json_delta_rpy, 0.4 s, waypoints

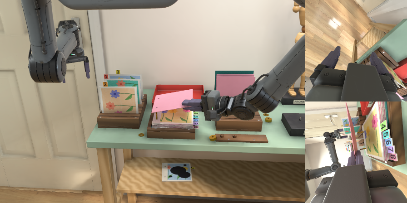R 206 -149 123, 41 89 -18, 1 -20 -98, 5. L 410 333 147, 0 0 -100, 50 -87 0, 94. Base. Camera -773 -166 599, 90 13 -43, 12 -99 -4

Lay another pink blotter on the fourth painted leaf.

{"right": {"position": {"x": 0.6, "y": 0.0, "z": -7.8}, "rotation": {"roll": -0.2, "pitch": -0.1, "yaw": 0.2}, "grip": 0.00}, "left": {"position": {"x": 0.5, "y": -0.2, "z": -0.2}, "rotation": {"roll": 0.2, "pitch": 0.0, "yaw": -0.5}}, "base": {"forward": 0.4, "left": -0.1, "turn_left": 0.0}}
